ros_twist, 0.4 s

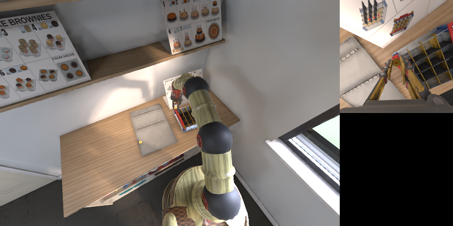R 753 63 924, 0 0 -100, -23 -97 0, 23. Base. Camera 54 186 1865, 56 -5 -83, -9 -100 0

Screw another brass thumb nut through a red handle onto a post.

twist: {linear: {x: 0.002, y: 0.000, z: -0.014}, angular: {x: 0.00, y: 0.00, z: 0.00}}
gripper: {position: 0.015}
cmd_vel: {linear: {x: 0.000, y: 0.000}, angular: {z: 0.000}}
